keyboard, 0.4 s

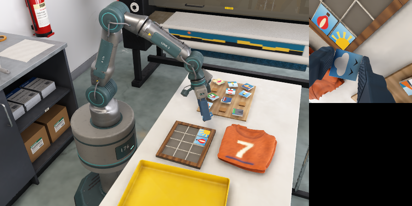R 189 839 1094, 21 97 -14, -6 16 99, 46. Base. Camera 915, -2 58 82, 100 4 0

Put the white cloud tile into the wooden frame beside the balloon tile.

> a29 f6 s66 k6 q25 j13 x4
